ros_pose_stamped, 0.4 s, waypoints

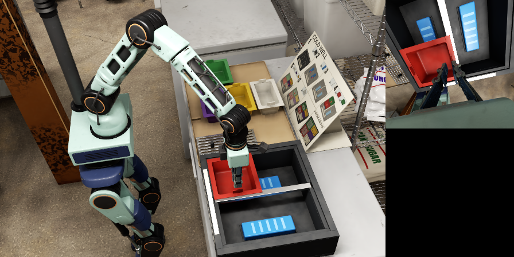R 437 -301 178, 0 1 -100, 0 -100 -1, 15. Base. Camera 290 -1151 1316, 2 70 -72, 99 -12 -9
pose: {position: {x: 0.4371, y: -0.3010, z: 0.1781}, orientation: {x: -1.000, y: -0.001, z: -0.002, w: 0.006}}
gripper: {position: 0.0150}
base: {forward: 0.0000, left: 0.0000, turn_left: 0.000}

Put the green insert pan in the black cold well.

pose: {position: {x: 0.4444, y: -0.1555, z: 0.1838}, orientation: {x: -1.000, y: -0.001, z: -0.002, w: 0.006}}
gripper: {position: 0.0200}
base: {forward: -0.0001, left: 0.0000, turn_left: 0.000}
